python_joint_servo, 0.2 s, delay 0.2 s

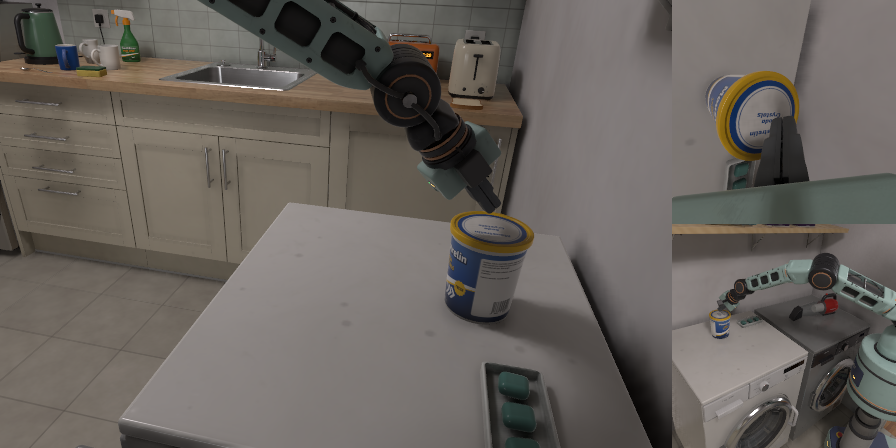R joints -2 65 -26 59 39 19 73, 881 -183 148, 64 -22 -74, 72 -19 67, 0. Torso joints 219. Camera 368 -558 415, 50 75 -44, 84 -54 4
arm.servo_j([-0.028, 1.142, -0.459, 1.036, 0.674, 0.329, 1.270])
arm.gripper.move(0.000)
torso.move(0.219)

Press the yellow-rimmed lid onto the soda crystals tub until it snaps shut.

arm.servo_j([0.050, 1.225, -0.438, 0.835, 0.645, 0.560, 1.254])
